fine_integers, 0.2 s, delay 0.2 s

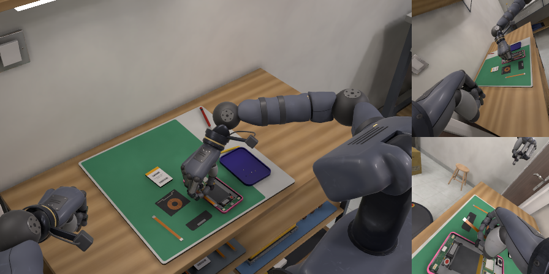R 501 1 836, -16 10 -98, -12 99 12, 0, tips 18 39 106, 19 55 107, 7 44 68, -10 42 60, -22 40 54. L 479 330 1000, 17 -23 -96, -59 75 -29, 0, tips 21 -44 80, 17 -48 125, 6 -44 74, -10 -40 66, -22 -39 60. Base. Camera -167 533 1796, 59 -47 -66, -61 -79 2
50144,83,83637,1975,-29752,-1632,0,1752,3930,10579,1876,5498,10742,661,4390,6800,-969,4164,5992,-2157,4036,5445,47856,32983,100025,-9895,28549,-4227,0,2079,-4439,8004,1709,-4837,12468,590,-4354,7436,-979,-4008,6639,-2241,-3866,5970,0,0,0

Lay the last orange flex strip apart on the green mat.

49741,8294,83580,2615,-29945,-637,0,1759,3994,10491,1866,5395,10628,656,4406,6748,-987,4188,5935,-2128,4036,5453,47804,32974,99941,-9892,28555,-4228,0,2078,-4449,7981,1699,-4898,12470,584,-4326,7387,-982,-4031,6645,-2217,-3859,6044,-3,-1,-2
